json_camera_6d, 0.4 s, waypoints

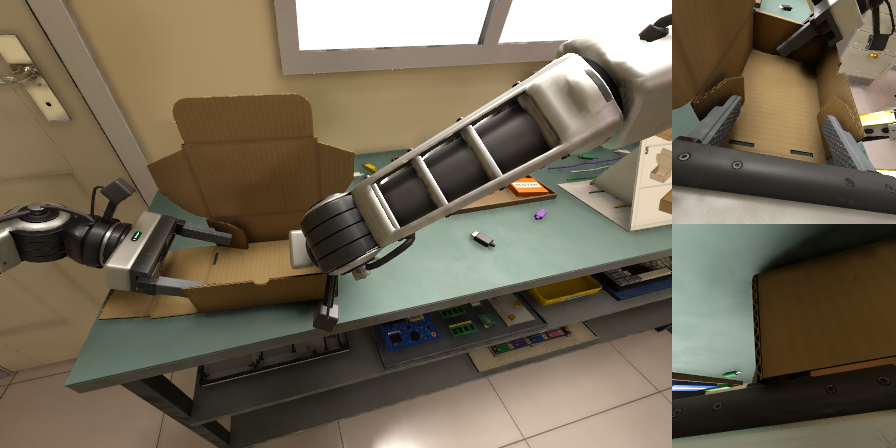R -11 50 444, -8 19 98, -99 8 -9, 9. L -186 60 410, 91 24 35, 12 65 -75, 94. Base. Head 6 41. Camera 1134, 0 -75 -66
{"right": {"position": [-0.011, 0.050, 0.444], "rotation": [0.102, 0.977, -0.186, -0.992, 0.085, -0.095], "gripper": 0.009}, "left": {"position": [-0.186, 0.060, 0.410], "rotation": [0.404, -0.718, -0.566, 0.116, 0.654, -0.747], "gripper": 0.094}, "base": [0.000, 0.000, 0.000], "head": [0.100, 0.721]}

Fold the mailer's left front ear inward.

{"right": {"position": [-0.011, 0.051, 0.446], "rotation": [0.089, 0.979, -0.181, -0.993, 0.074, -0.091], "gripper": 0.000}, "left": {"position": [-0.188, 0.060, 0.410], "rotation": [0.404, -0.719, -0.566, 0.117, 0.654, -0.747], "gripper": 0.084}, "base": [0.000, 0.000, 0.000], "head": [0.098, 0.720]}
